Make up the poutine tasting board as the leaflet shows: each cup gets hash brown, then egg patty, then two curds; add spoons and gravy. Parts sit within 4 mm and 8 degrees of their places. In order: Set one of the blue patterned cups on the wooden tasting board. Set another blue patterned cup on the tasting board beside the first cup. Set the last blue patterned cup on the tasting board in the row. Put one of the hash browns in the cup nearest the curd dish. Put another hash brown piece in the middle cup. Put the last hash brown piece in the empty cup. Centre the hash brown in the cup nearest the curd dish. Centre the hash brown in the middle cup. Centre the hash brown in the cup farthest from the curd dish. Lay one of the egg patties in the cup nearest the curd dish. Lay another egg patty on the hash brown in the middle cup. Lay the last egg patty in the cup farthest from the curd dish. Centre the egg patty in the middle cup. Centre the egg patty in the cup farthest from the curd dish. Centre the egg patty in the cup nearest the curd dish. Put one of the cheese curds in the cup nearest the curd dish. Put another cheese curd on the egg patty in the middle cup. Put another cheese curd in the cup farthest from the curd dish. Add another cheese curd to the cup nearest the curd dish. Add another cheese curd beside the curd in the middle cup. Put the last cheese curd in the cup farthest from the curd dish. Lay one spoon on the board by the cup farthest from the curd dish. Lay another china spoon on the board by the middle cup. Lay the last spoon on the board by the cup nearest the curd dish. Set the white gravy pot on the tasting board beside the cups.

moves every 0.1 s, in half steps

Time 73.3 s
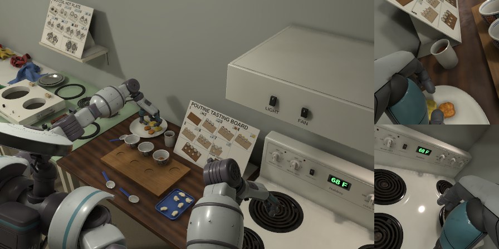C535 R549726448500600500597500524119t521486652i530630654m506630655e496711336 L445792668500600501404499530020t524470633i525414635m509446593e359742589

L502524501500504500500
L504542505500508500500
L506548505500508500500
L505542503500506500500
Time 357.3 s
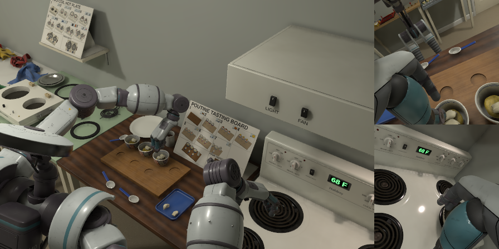C535 R549726448500600500597500524119t521486652i530630654m506630655e496711337 L462775595492599508557498582006t522461653i524423654m509446592e387695576

hold
L504504484t500503500i500496500e497512505
L510508462t500507500i499493500e494518508
L516514435500502500500t500509500i499491500e497514505
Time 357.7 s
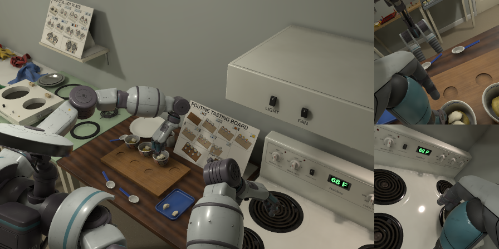C535 R549726448500600500597500524119t521486652i530630654m506630655e496711337 L464776590492599507557499582012t522465653i523418654m509446593e386698577

L525516414500504500500e503522503
L529522394498504501500e508546506
L533524384498504501500e514562504
L532524382498506501500e517580501
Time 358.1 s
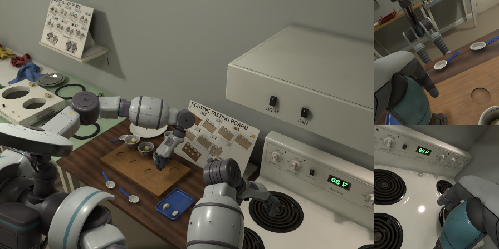C535 R549727448500600500597500524119t521486652i530630654m506630655e496711336 L470781567491599508560499580020t522470653i523414654m509446593e388705577

L532526382e522592496
L532524382498504499500e532572487
L532522382498504499500e541538476
L532522380498506501500e547522468
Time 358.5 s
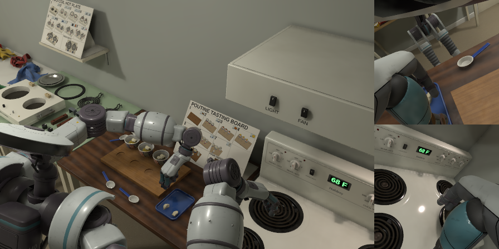C535 R549726448500600500597500524119t521486652i530630654m506630655e496711337 L477786542492599508563499578020t522470653i523414654m509446593e395720575

L532520382e550516463
L529524392498504501500e546536464
L525520407498504499500e539548468
L518516432e530538475
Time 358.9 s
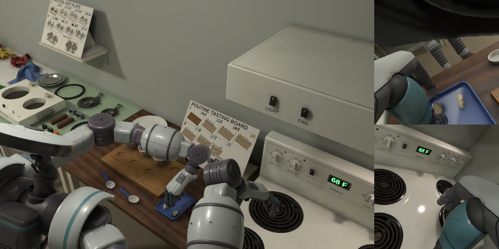C535 R549727448500600500597500524119t521486652i530630654m506630655e496711336 L483791520492599508565500576020t522470653i523414654m509446593e405726567

L512508457499502498500
L504502478
hold
L501500502498500501500
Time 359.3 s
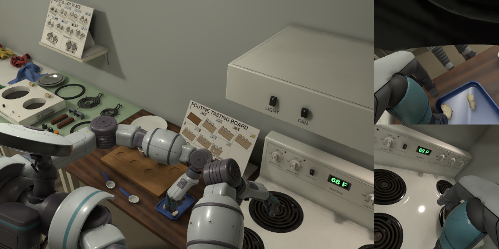C535 R549726448500600500597500524119t521486652i530630654m506630655e496711337 L484791516492599508566499575020t522470653i523414654m509446593e407728564

hold
hold
L502518499500502500500
L502534499502506499500
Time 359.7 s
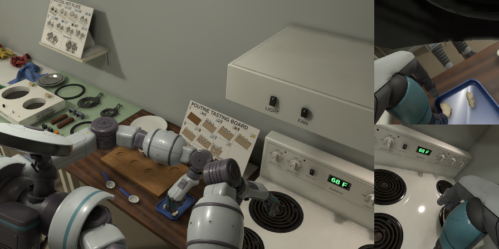C535 R549726448500600500597500524119t521486652i530630654m506630655e496711336 L485794516492599507567500574020t522470653i523414654m509446593e408729564

L502538499
L502528501
L503522503
L504516505e505502496
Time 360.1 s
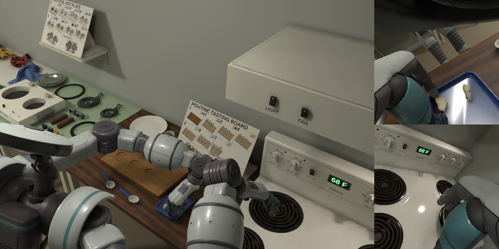C535 R549727448500600500597500524119t521486652i530630654m506630655e496711336 L485800516492599508568500573020t522470653i523414654m509446593e409733563

L506512507e505498496
L506508507
L505506503
hold
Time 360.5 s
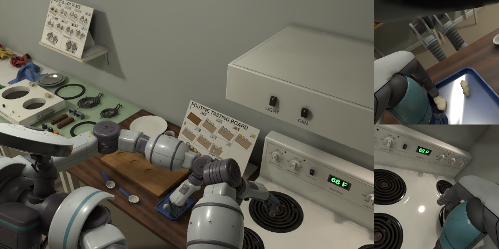C535 R549727448500600500597500524119t521486652i530630654m506630655e496711337 L486801517492599508568499573020t522470653i523414654m509446593e409734562

L500500500
hold
hold
Lt500496500i500503500
hold
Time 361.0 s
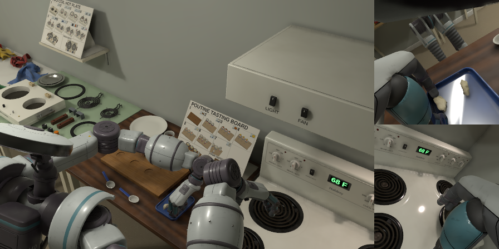C535 R549727448500600500597500524119t521486652i530630654m506630655e496711337 L486801517492599508568499573018t522469653i523415654m509446593e409734562

Li500503500
Lt500501500i500499500
Lt500501500i499500500m500500499
Li500500501m499500500
Lt500501500i500499500
Lt500499500i500501500m500500499
Lt500500501i500503500m500500501
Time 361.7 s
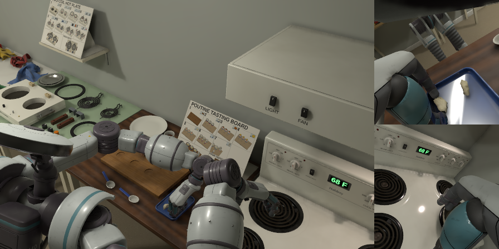C535 R549727448500600500597500524119t521486652i530630654m506630655e496711337 L486801517492599508568499573017t522468653i523416655m508446592e409734562

Lt500501500i499500500
Lt500499500i500501500m500500499
Li500502500m500499500
Lt500499500
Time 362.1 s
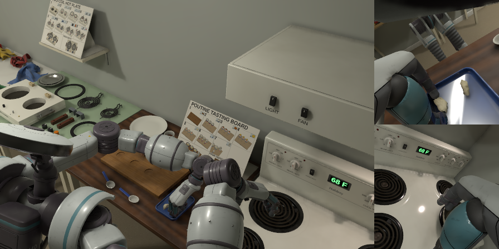C535 R549727448500600500597500524119t521486652i530630654m506630655e496711337 L486801517492599508568499573015t522468653i523417655m509446592e409734562

Lm500500499
L501500504500490500500t500499500i500502499
L502500508500478500500t500498501i500500499m500500501
L503500510500468500500t500499500i500501500m500500501
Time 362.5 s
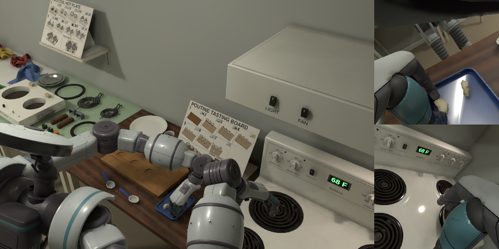C535 R549727448500600500597500524119t521486652i530630654m506630655e496711337 L487801518492599508562499578013t522467653i523420654m509446591e408734563

L501500512498464501500m500500499e471536521
L501500512498462501500e467538522
L501502512500462500500t500499500i500499500m500500501
L503500512500462500500
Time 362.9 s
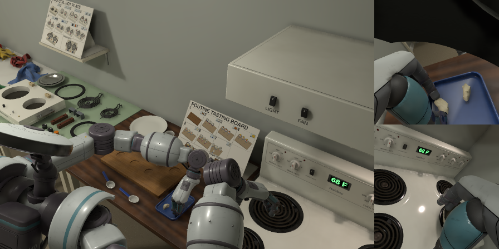C535 R549726448500600500597500524119t521486652i530630654m506630655e496711336 L487801520489599505538499592013t522466653i523420655m509446591e402740568

L503500510498470499500
L502500506499484498500
hold
hold
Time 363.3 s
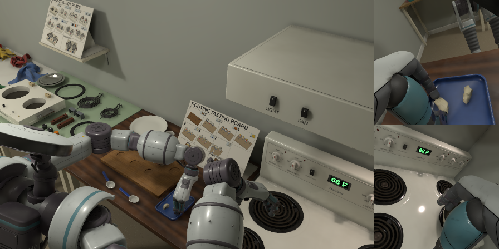C535 R549726448500600500597500524119t521486652i530630654m506630655e496711336 L487801522489599504525499597012t522465653i523419655m509446593e398741570

L501500502500490500500
L501500504498480501500
L500500506498474501500
L500500506500470500500
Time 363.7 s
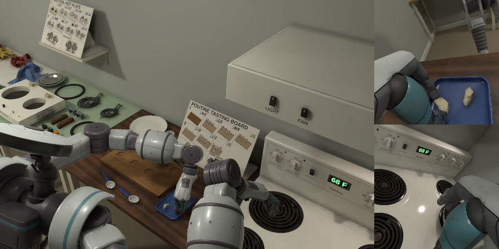C535 R549727448500600500597500524119t521486652i530630654m506630655e496711336 L488801522488599502513500599012t522465653i523419655m509446593e395742572

L500500506499468498500e467500522
L502500506499468498500
L500500506500468500500
L502500506498468501500
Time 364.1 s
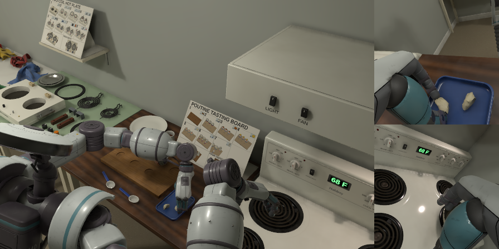C535 R549727448500600500597500524119t521486652i530630654m506630655e496711336 L488801523488599500489499599012t522465653i523419655m509446593e388742576

L502500506498472499500
L501500504499478498500e475496516
hold
hold
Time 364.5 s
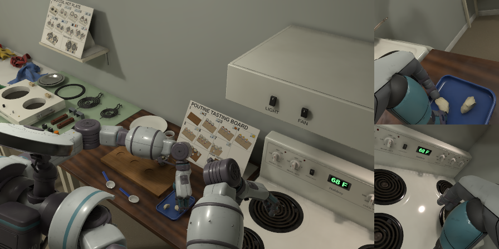C535 R549726448500600500597500524119t521486652i530630654m506630655e496711337 L488801524489599497473499596012t522465653i523419655m509446593e384742579

hold
hold
hold
L500498500
L500492500
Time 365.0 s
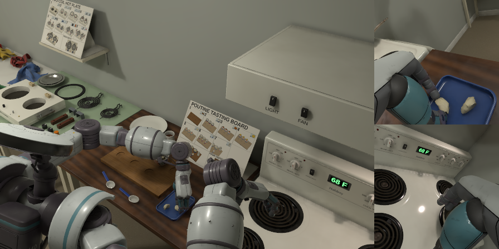C535 R549726448500600500597500524119t521486652i530630654m506630655e496711337 L488801524489599497473500596012t522465653i523419655m509446593e384742579

L500472500
L500456500500504500500
L498450501500518500500e517472495
L498456499500534500500e533476484
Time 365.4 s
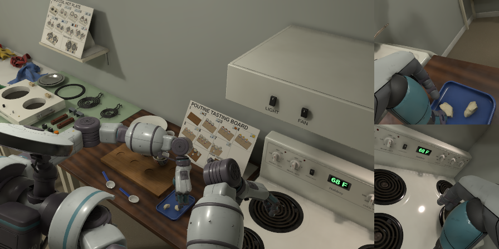C535 R549726448500600500597500524119t521486652i530630654m506630655e496711337 L487793524489599498479500598012t522465653i523419655m509446593e385738579

L497476497500554500500e552486470
L494496495501570502500e565492460
L494508493502580501500
L494510495502582501500e569490451
